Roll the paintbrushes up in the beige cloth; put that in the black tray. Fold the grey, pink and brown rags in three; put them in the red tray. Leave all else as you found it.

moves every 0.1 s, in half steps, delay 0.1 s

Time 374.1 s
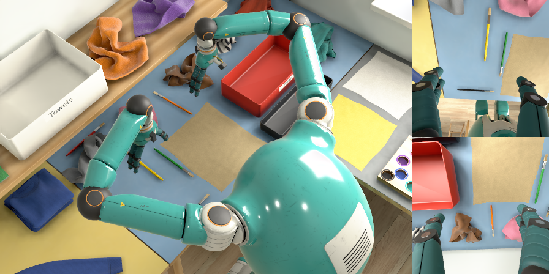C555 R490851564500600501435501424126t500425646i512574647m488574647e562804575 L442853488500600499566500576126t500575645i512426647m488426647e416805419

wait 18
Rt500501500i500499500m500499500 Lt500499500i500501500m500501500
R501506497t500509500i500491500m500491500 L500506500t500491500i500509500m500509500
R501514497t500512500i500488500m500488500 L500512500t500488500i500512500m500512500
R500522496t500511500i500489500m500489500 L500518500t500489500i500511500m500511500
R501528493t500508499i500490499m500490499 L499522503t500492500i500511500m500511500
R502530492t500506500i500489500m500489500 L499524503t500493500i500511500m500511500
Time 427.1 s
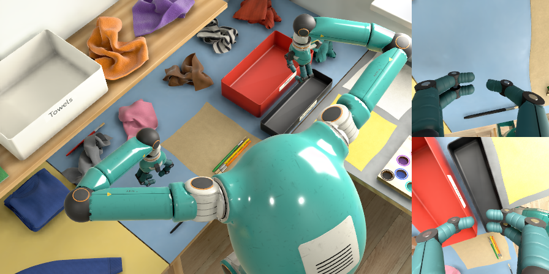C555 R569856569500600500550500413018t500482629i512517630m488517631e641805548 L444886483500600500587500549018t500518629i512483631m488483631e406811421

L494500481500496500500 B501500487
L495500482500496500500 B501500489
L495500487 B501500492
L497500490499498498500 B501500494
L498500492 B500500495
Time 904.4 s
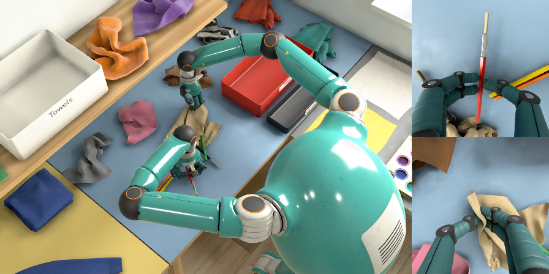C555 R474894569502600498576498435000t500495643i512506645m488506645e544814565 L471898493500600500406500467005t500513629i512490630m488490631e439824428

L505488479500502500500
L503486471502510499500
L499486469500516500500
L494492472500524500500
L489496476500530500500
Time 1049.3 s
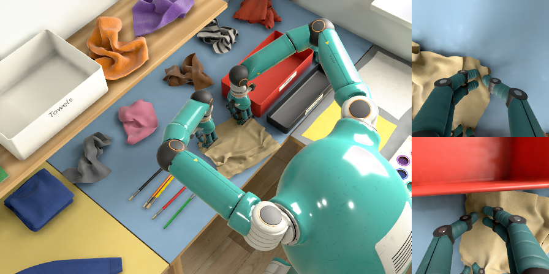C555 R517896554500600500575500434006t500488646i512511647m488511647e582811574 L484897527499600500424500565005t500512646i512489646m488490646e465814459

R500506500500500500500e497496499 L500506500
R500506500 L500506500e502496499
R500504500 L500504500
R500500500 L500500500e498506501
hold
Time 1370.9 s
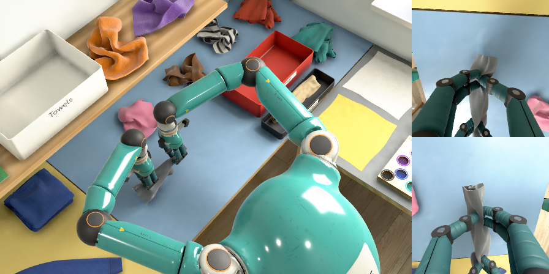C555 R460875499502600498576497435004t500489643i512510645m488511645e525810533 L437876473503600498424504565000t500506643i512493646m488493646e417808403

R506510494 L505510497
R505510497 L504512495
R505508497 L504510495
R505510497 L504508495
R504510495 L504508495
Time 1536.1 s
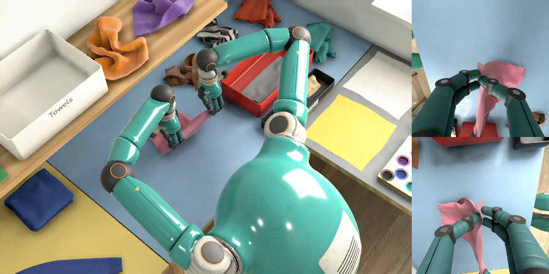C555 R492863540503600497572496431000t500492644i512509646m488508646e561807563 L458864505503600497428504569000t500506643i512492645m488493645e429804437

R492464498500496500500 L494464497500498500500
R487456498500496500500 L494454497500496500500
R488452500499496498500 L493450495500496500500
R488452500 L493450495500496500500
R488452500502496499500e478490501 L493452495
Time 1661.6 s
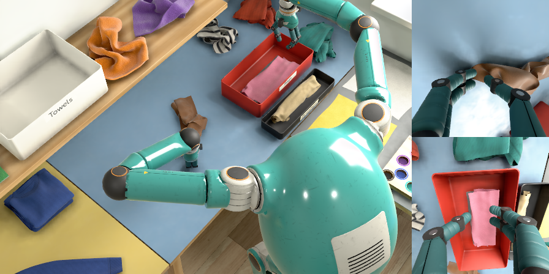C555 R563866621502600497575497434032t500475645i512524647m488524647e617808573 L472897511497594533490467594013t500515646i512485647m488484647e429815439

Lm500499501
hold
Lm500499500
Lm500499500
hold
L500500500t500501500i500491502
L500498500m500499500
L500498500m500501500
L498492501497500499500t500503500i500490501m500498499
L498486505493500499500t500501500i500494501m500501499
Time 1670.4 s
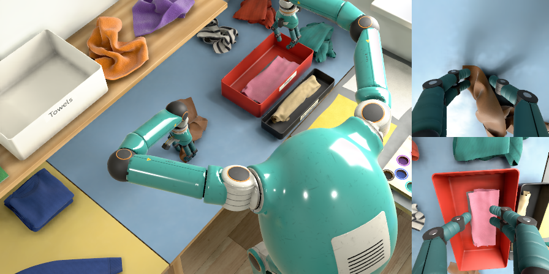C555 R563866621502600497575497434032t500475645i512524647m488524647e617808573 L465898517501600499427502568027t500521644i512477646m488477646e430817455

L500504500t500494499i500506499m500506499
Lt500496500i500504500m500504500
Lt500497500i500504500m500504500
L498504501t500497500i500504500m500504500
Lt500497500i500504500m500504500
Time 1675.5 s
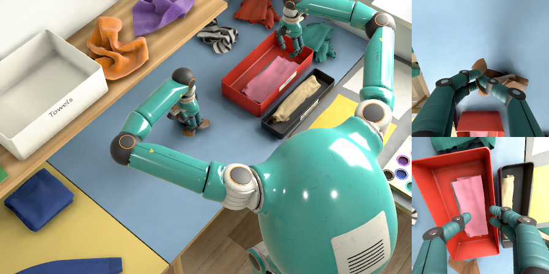C555 R565860603502600498567497426032t500475645i512524647m488524647e629802570 L474864525502600498432503574000t500506643i512492645m488493645e434805462

R499494473499504498500 L519458510501506502500
R501494472499504498500 L517456511
R502494474500506500500 L517456511500504500500
R500494475500506500500 L517458511501506502500
R499494473500504500500 L519458510503506501500
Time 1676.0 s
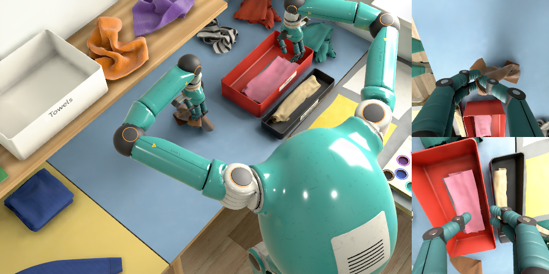C555 R565858596502600498563497423032t500475645i512524647m488524647e632801569 L479852528501600499436502577000t500506643i512492645m488493645e436801467

R499494473500504500500 L519456510500506500500
R502494474500506500500 L517456511500506500500
R502494474498506501500 L518456513
R499494473498506501500 L517458511501504502500e516478516
R499496473 L519458510501506502500e518474515
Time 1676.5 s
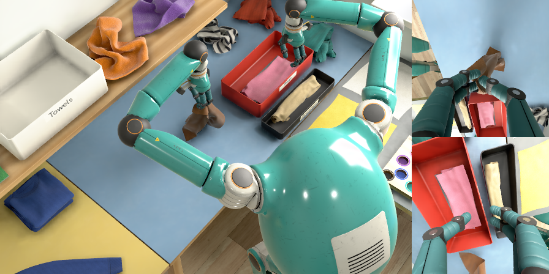C555 R564857589502600497560497420032t500475645i512524647m488524647e634800568 L484841531500600500440501580000t500506643i512492645m488493645e440796472

R501496472499504498500 L518456508501506502500
R501494472499506498500 L516456509503506501500
R499496473500506500500 L516456509
R499496473500504500500e506488494 L515454507500504500500
R499496473500504500500 L516454505501506502500
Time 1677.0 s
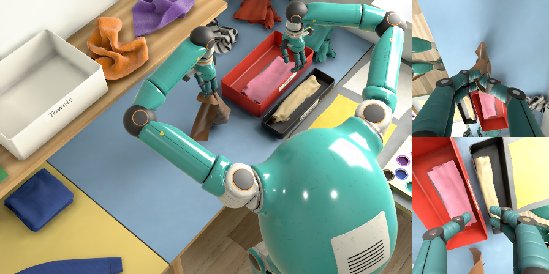C555 R564855581502600497556497417032t500475645i512524647m488524647e636798567 L488829533500600500444500583000t500506643i512492645m488493645e445790476

R501496472500506500500 L515454506503506501500
R501496472500506500500 L515456506503504501500e520468503
R499496473500504500500 L515456506503504501500e522460499
R499496473500504500500 L515454506503506501500e523466504
R499496473498506501500 L515454506501506502500
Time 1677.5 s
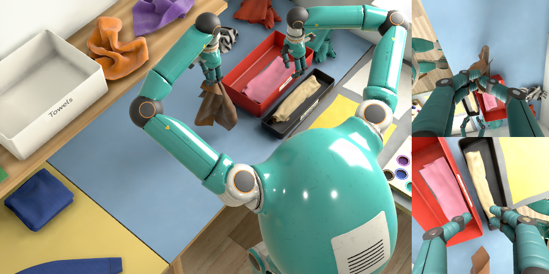C555 R564854574502600498552497415032t500475645i512524647m488524647e637797566 L492816535499600503448497585000t500506643i512492645m488493645e450782477

R501498472 L515456506501504502500
R501496472499504498500 L516454505503504501500
R499496473499506498500 L516454505503506501500
R498496476 L514458504
R501498481500504500500 L509468504501502502500
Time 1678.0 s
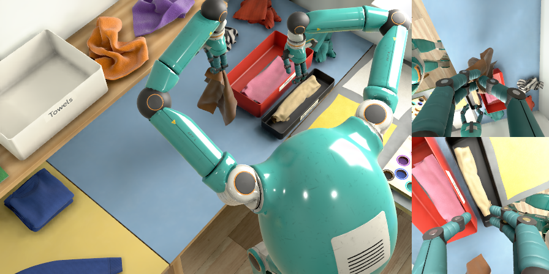C555 R564853566502600497548496412032t500475645i512524647m488524647e637796566 L496803536498600504452495587000t500506643i512492645m488493645e456777480

R500498487 L506478503501502502500
hold
R499500498
L500500500
hold
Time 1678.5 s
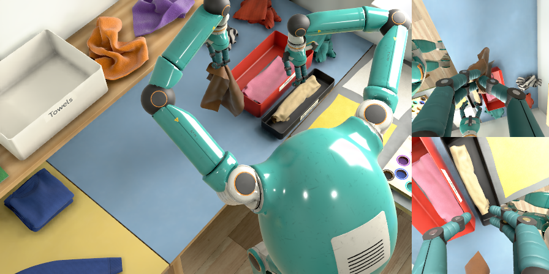C555 R564853565502600497547496412032t500475645i512524647m488524647e637795565 L497801537497600505453495588000t500506643i512492645m488493645e458776481

hold
hold
hold
hold
hold
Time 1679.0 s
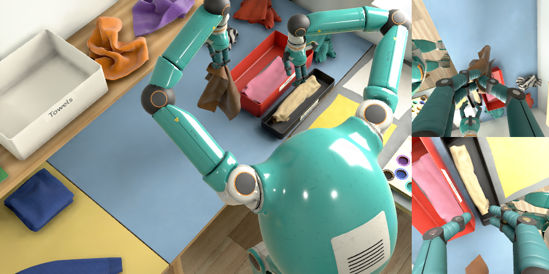C555 R564853565502600497547496412032t500475645i512524647m488524647e637795565 L497801537497600505452495588000t500506643i512492645m488493645e458776481

hold
hold
hold
hold
hold
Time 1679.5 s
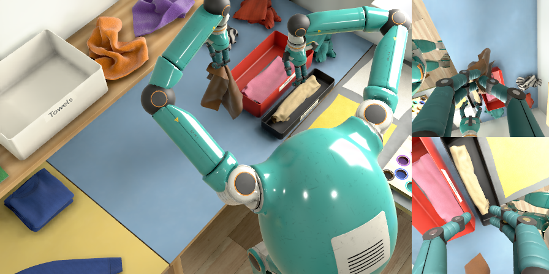C555 R564853565502600497547496412032t500475645i512524647m488524647e637795565 L497801537497600505452495588000t500506643i512492645m488493645e458776481

hold
hold
hold
hold
hold
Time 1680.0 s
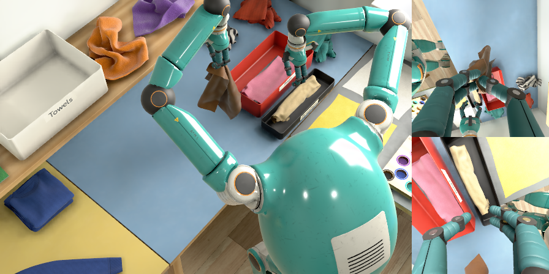C555 R564853565502600497547496412032t500475645i512524647m488524647e637795565 L497801537497600505452495588000t500506643i512492645m488493645e458776481

hold
hold
hold
hold
hold
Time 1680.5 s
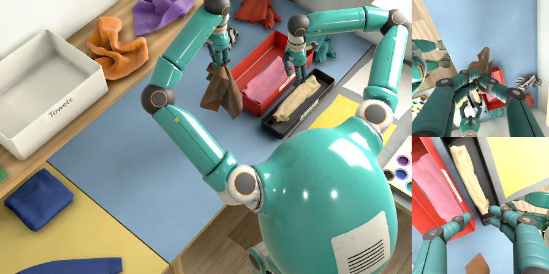C555 R564853565502600497547496412032t500475645i512524647m488524647e637795565 L497801537497600505452495588000t500506643i512492645m488493645e458776481

hold
hold
hold
hold
hold
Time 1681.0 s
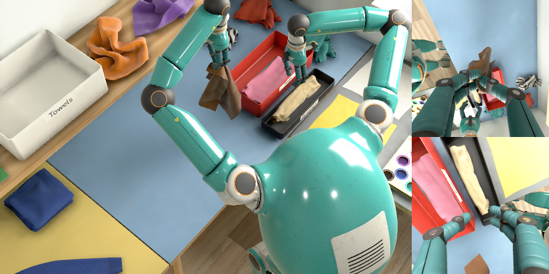C555 R564853565502600497547496412032t500475645i512524647m488524647e637795565 L497801537497600505452495588000t500506643i512492645m488493645e458776481

hold
hold
hold
hold
hold
hold
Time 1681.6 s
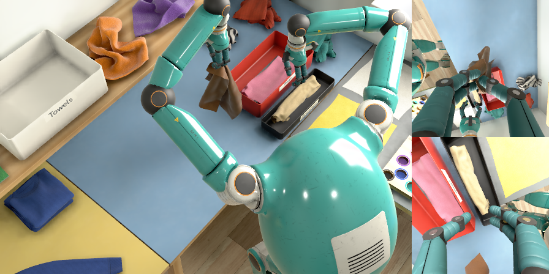C555 R564853565502600497547496412032t500475645i512524647m488524647e637795565 L497801537497600505452495588000t500506643i512492645m488493645e458776481

hold
R497496499499498503500t500499500i500501500m500501500 L499500498500506500500
R492492498496498505500 L498502496500510500500
R485488497492498507500t500499500i500501500m500501500 L497502495500516500500e496494489
R480486497489496508500t500499500i500501500m500501500 L499502494500520500500e498488483
R480484497489494508500t500499500i500501500m500501500 L498502492500522500500
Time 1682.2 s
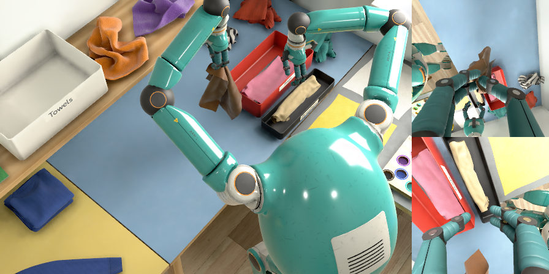C555 R562851564498600493549495413034t500474645i512525647m488525647e637795566 L496801536498600505461495592000t500506643i512492645m488493645e457775479

R480484497489494508500t500498500i500502500m500502500 L499504494500524500500
R479484495489496508500t500499500i500501500m500501500 L499504494500522500500
R479484495489496508500t500499500i500501500m500501500 L498504492500522500500
R479484495489494508500t500499500i500501500 L498504492500522500500
R480484497489494508500m500501500 L498504492500522500500
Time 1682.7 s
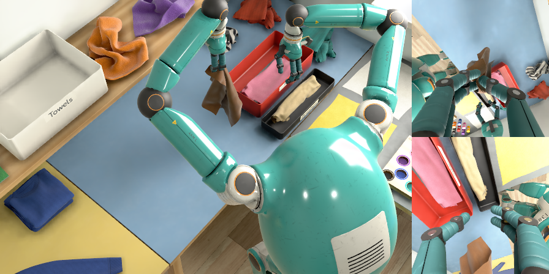C555 R556847563491598482553489416037t500472645i512526647m488526647e634796567 L496802534499600505481495598000t500506643i512492645m488493645e455776477

R480484497490494510500t500499500i500501500 L498502492500522500500t500495498
R480484497490496510500t500499500i500501500m500502500 L498502492500522500500
R481484494489496508500t500499500i500501500 L498504492500522500500
R479484495490494508500t500498500i500502500 L496504493500522500500
R480484497490494508500t500499500 L499502494500522500500
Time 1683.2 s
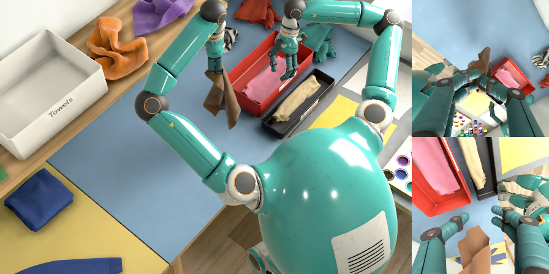C555 R550842561484595471559486420040t500471645i512528647m488528647e632797568 L496803532500600506502494600000t500505643i512492645m488493645e453778477

R480484497489496508500t500499500m500501500 L499504494500524500500e497494490
R480486497489496508500t500499500 L498504492498524501500
R479486495489496508500i500501500m500502500 L498502492500522500500m500505499
R479486495489496508500t500499500 L498504492500522500500
R479484495490494510500t500499500i500501500 L498504492500522500500
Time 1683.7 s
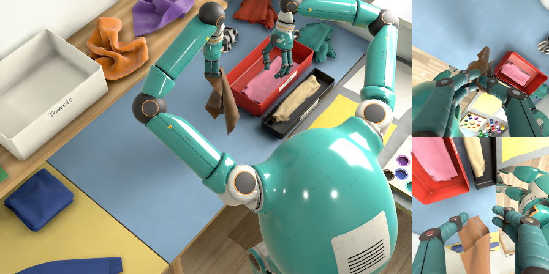C555 R545838560479590461563482424043t500469645i512529647m488530647e629798569 L495804530501600505523495597000t500506643i512492645m488493645e451778475

R478486494490494510500t500499500i500501500 L498504492500522500500t500494498
R476488490489496508500t500499500i500502500m500501500e485500501 L499502494500522500500e497498490
R474488487489496508500t500499500i500501500 L499502494500522500500i500506498
R473488485489496508500t500499500i500501500m500501500 L498502492500522500500m500505498
R472490486489494508500t500499500i500501500 L496502493500522500500m500506498
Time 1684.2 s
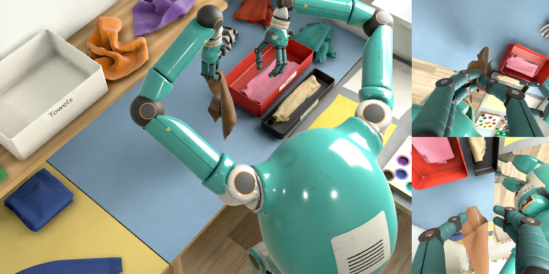C555 R538834557473583451568481430046t500468645i512531647m488531647e624799570 L495805528503600505543494590000t500505643i512492646m488493645e450779473

R472492486490494508500t500499500m500501500 L496504493500522500500t500494497
R471490484490496508500t500499500i500501500 L498504492500522500500e496494489
R471490484489496508500t500499500i500501500m500501500 L498504492500522500500t500493497i500507497e499486482
R473490483490496510500t500499500i500501500m500501500 L498502492501522502500
R473492485489496508500t500498500i500501500m500502500 L499504494500522500500
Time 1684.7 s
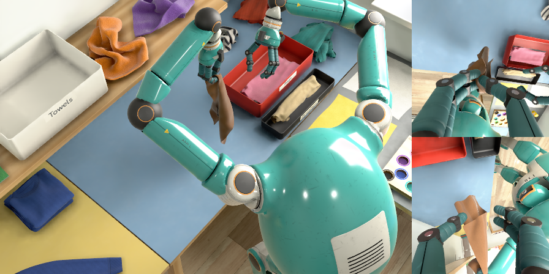C555 R530832553470576442573479435048t500467645i512532647m488532647e618802571 L494806526503600504561494579000t500505644i512492646m488493646e449779470

R472490486489496508500t500499500i500501500 L499502494500522500500
R472492486489494508500t500499500i500501500 L498504492500522500500
R471490484490494510500i500501500 L498504492500522500500
R473490483489496508500t500499500i500502500m500501500 L499504494500522500500
R472490486489496508500 L499502494500522500500
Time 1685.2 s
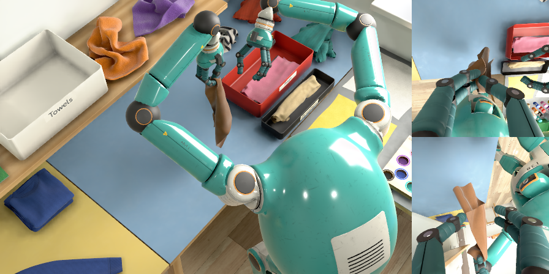C555 R522829549467567433578479441050t500466645i512533647m488533647e612805572 L494807524504600504576494565000t500505644i512492646m488493646e447781470

R472492486489496508500t500498500m500501500 L498502492500522500500
R471492484489496508500t500499500 L496504493500524500500
R473490483489496508500t500499500i500501500m500501500 L496504493498522501500
R472490486491496509500t500499500 L498504492498522501500e499494489
R473492485491496509500m500501500 L499502494500522500500e499486482
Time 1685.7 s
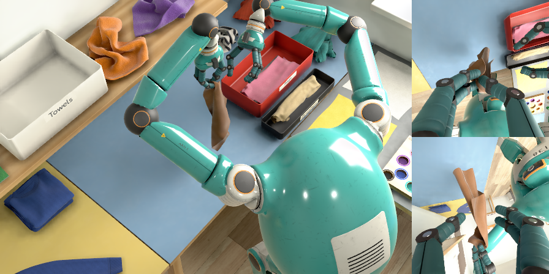C555 R515826544465557426582479446053t500464645i512535647m488534647e605808573 L493808522505600502588495547000t500505644i512492646m488493646e446781469

R477492487490496508500 L499500494500518500500
R484494491493496504500 L500502496500512500500
R491498496496498502500 L499502498500506500500
L500500500
hold
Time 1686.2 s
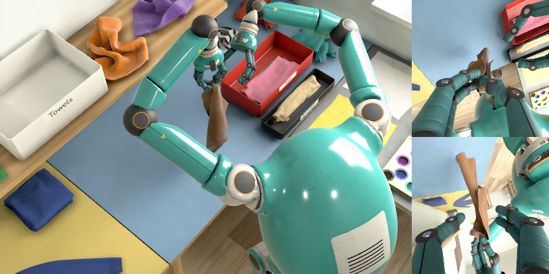C555 R510825542465551422584480450054t500464645i512535647m488535647e601810573 L493808521505600502593495536000t500505644i512492646m488493646e446781468

hold
hold
hold
hold
hold
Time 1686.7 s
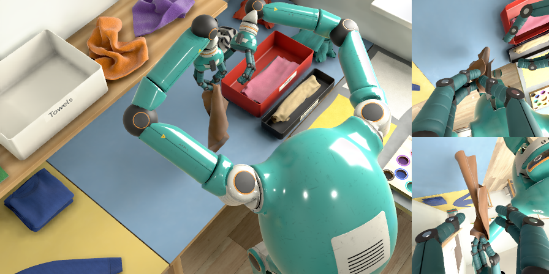C555 R510825542465551422584480450054t500464645i512535647m488535647e602810572 L493808521505600502593495537000t500505644i512492646m488493646e446781468

hold
hold
hold
hold
hold
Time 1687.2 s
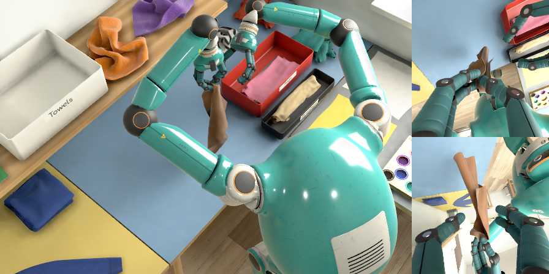C555 R510825542465551422584480450054t500464645i512535647m488535647e602810573 L493808521505600502593495537000t500505644i512492646m488493646e446781468

hold
hold
hold
hold
hold
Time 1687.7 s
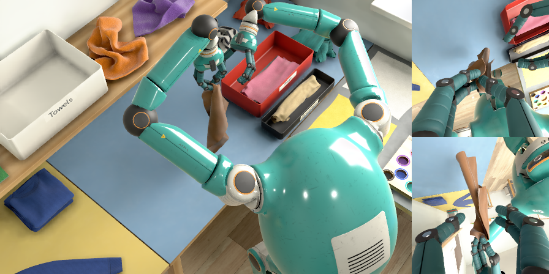C555 R510825542465551422584480450054t500464645i512535647m488535647e602810573 L493808521505600502593495537000t500505644i512492646m488493646e446781468

hold
hold
hold
hold
hold
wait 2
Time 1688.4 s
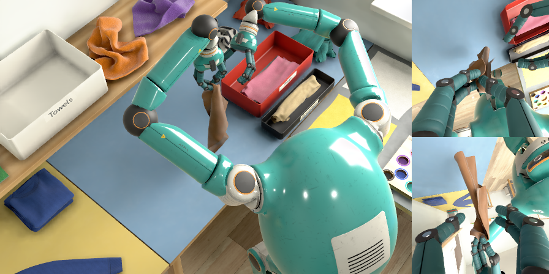C555 R510825542465551422584480450054t500464645i512535647m488535647e602810573 L493808521505600502593495537000t500505644i512492646m488493646e446781468

hold
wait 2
R499504498t500501500
R497508495t500502500i500498500m500498500
R495512491500498500500t500503500i500497500m500497500
R494514489500496500500i500497500m500497500
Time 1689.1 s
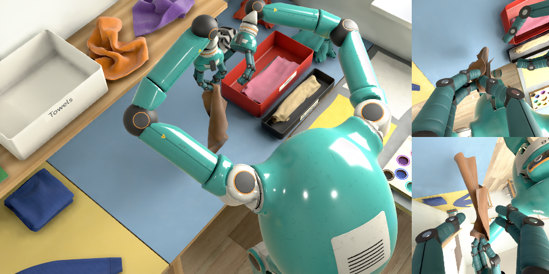C555 R510826541465551422584480450052t500465645i512534647m488534647e601811573 L493808521505600502593495537000t500505644i512492646m488493646e446781468

R493514488t500503500
R493516488497498499500t500506499i500495499m500495499
R493516488497496499500t500501500i500499500m500499500
R493516488t500504499i500496499m500496499
R493514488500498500500t500502500i500497500m500497500
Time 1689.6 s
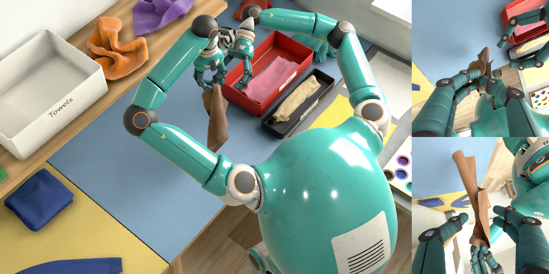C555 R508830538468550420586480453044t500470645i512530646m488530646e599813573 L493808521505600502593495537000t500505644i512492646m488493646e446781468

R493514488500498500500i500498500m500498500
R493516488498496501500t500505500i500496500m500496500
R493516488t500501501i500500501m500500501
R495512491500498500500t500502500i500498500m500497500
R497508495t500501500i500498500
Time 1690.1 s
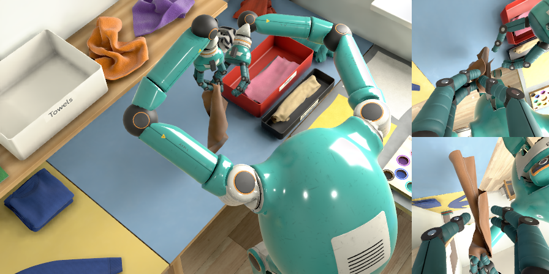C555 R506834535470549419587479455036t500474645i512527647m488527647e597816572 L493808521505600502593495537000t500505644i512492646m488493646e446781468

R498504496t500503499m500497499
Rt500501500i500498500m500498500
Rt500503500i500498500m500497500
Rt500498501i500501500m500501500
Rt500499500i500499500m500501500
Rt500499500m500501500
Ri500499500
hold
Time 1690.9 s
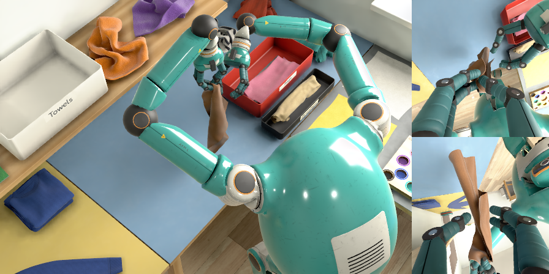C555 R506835534470550419587480455032t500475645i512524646m488524646e596816572 L493808521505600502593495537000t500505644i512492646m488493646e446781468

hold
R499504494t500501500i500499500m500499500
R498508488t500502500i500498500m500498500
R497510486
R497510486t500502500i500498500m500498500
R495510487m500498500
R495510487t500502500i500498500
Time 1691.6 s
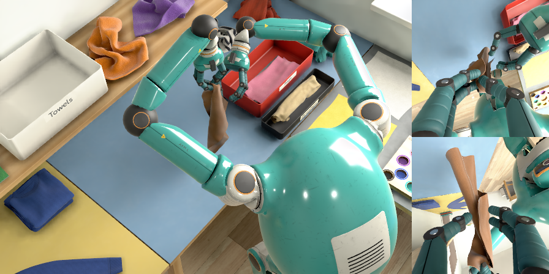C555 R505837531470550419587480455028t500477645i512522646m488522646e596817572 L493808521505600502593495537000t500505644i512492646m488493646e446781468

R497510486
R497510486t500502500i500498500m500498500
R497510486i500499500e500498500
R495510487t500502500i500498500m500498500e497496499
R495508487t500501500i500499500
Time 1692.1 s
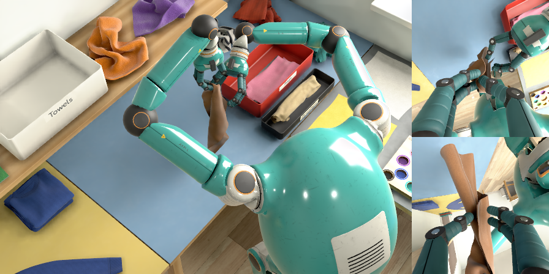C555 R504839527470550419587479455023t500479645i512519646m488520646e595817572 L493808521505600502593495537000t500505644i512492646m488493646e446781468

R497508486t500502500i500498500m500498500
R498506492t500499500i500501500m500501500
Rt500499501m500500501
R500500500
hold
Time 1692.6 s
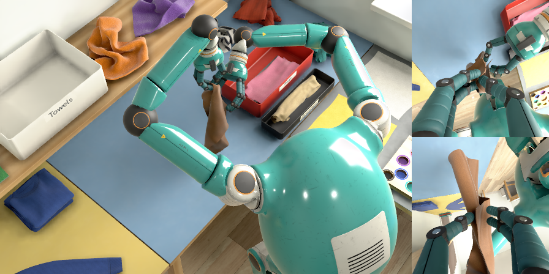C555 R503841525470550419587480455022t500480645i512519646m488519647e595818572 L493808521505600502593495537000t500505644i512492646m488493646e446781468

hold
hold
hold
hold
hold
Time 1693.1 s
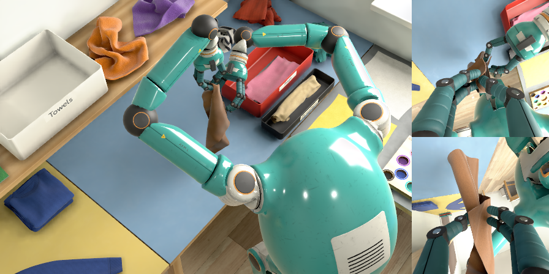C555 R503841525470550419587480455023t500479646i512519646m488519647e595818572 L493808521505600502593495537000t500505644i512492646m488493646e446781468

hold
hold
hold
hold
hold
